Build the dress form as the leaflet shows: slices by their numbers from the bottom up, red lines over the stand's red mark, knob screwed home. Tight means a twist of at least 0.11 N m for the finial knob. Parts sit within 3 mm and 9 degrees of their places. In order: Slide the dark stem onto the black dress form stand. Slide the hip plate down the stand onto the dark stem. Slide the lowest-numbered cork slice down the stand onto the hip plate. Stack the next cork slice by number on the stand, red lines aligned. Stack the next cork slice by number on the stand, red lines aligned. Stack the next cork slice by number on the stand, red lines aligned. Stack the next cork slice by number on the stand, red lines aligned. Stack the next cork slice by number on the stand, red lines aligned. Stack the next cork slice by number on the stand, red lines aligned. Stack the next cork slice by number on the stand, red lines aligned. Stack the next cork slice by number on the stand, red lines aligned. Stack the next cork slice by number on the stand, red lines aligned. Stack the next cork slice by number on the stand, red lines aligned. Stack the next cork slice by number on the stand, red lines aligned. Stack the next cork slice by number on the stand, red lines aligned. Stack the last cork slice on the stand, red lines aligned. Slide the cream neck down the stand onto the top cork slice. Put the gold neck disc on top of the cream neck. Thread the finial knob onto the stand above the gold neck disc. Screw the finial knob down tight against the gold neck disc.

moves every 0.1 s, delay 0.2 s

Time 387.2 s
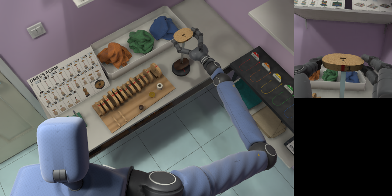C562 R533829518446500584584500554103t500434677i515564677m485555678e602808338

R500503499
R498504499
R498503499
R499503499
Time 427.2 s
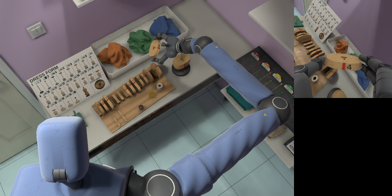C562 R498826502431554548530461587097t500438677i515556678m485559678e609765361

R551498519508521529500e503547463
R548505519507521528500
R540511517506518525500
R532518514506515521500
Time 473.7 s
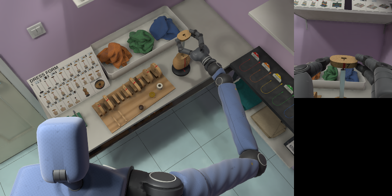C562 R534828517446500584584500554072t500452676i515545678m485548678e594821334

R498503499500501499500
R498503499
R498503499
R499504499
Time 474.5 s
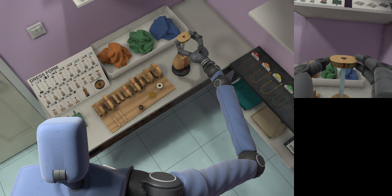C562 R534832517447500585585499553072t500452676i515545678m485548678e593823333

R498504499
R498504499
R499503499
R498497499t500507500m500492500
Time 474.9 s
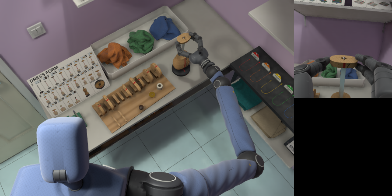C562 R534834517448500585585499552072t500452676i515545678m485548678e592824333

hold
Rt500506500i500495500m500494500
Rt500505500i500494500m500493500
Rt500505499m500493499
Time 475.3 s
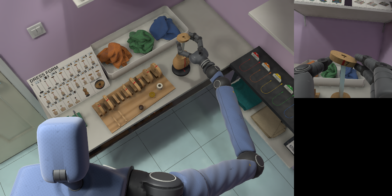C562 R534834517448501585585499552062t500458676i515543678m485544678e592824333

Rt500505499i500495499m500491499
hold
Rt500500501i500499500m500493500
Rt500498501m500495500
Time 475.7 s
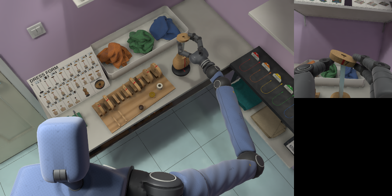C562 R534834517448501585585499552052t500464675i515536677m485542678e592824333

Rt500497501i500502501m500496500
hold
Rt500498500
Ri500501500m500496499
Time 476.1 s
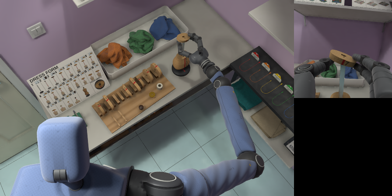C562 R534834517448501585585499552054t500463676i515537678m485542679e592824333

Rt500497500i500502500m500497499
Rt500492500i500508500m500503499
Rt500487500i500513500m500509500
Rt500486500i500514500m500510500
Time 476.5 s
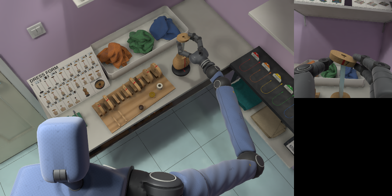C562 R534834517448501585585499552060t500459676i515540678m485544678e592824333

Rt500491500m500508500
hold
hold
hold
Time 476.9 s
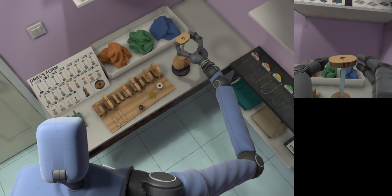C562 R534834517448501585585499552084t500446676i515552678m485553678e592824333

hold
hold
R498499499
hold
R498500498
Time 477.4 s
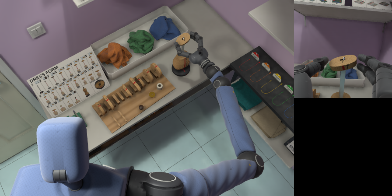C562 R534834517448501585585499552085t500445676i515553678m485554678e592824333

hold
R498499498
R498499499
hold
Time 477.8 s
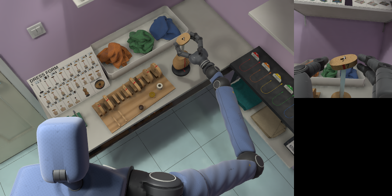C562 R534834516448501585585499552085t500445676i515553678m485554678e592824333

R498499499
R498499499
hold
hold
hold
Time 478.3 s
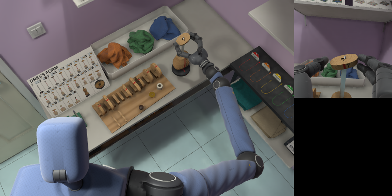C562 R534835516448501585585499552085t500445676i515553678m485554678e592824333

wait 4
R499498498
hold
hold
hold
R499499501501500498500t500498500i500502500m500502500
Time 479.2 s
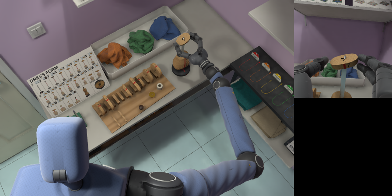C562 R534835516448501585585499552085t500445676i515553678m485554678e592824333

R500500502503500496500
R500500502505500495500t500498500
R500500501506499494500
R500500501507499493500
R500499501507500492500
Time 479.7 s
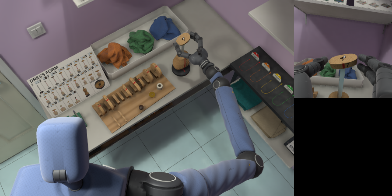C562 R534835517448499585585493552088t500444676i515555678m485555678e592824333

R498498499507500493500
R498497497506499493500
R498498496505499494500
R499497498504500496500
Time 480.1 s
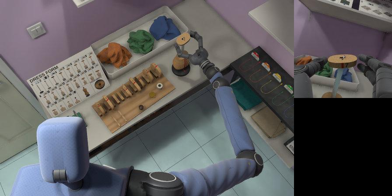C562 R534836517447496584583478551089t500443676i515555678m485555678e592824334

R498498499502500498500
hold
hold
hold
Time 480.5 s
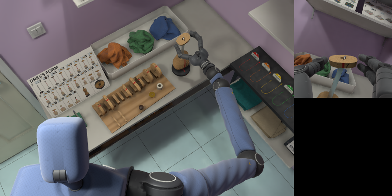C562 R534835517446495584581471551089t500443676i515555678m485555678e592823334

R498498499501500499500t500509500i500492500m500491500
R498498500t500512500i500488500m500488500
Rt500512500i500488500m500488500
Rt500500499i500501500m500501500
Rt500503500i500502500m500498500
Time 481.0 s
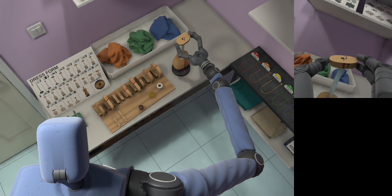C562 R534835517446495584581470551074t500451677i515547678m485548678e592823334

Rt500506500i500501500m500496500
Rt500506500
Rt500507499i500496499m500493499
Rt500507499
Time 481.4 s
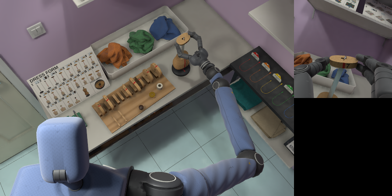C562 R534835517446495584581470551074t500451677i515547678m485548678e592823334

Ri500496500
Ri500498500
Rt500507499
hold
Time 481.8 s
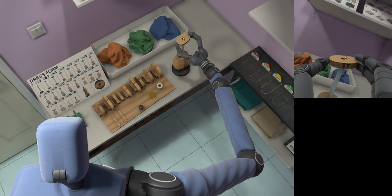C562 R534835517446495584581470551072t500451677i515544678m485548678e592823334

R498498499500500501500
R499498499498500503500
R499497499496500505500
R499496499495500506500
R499496499495500507500
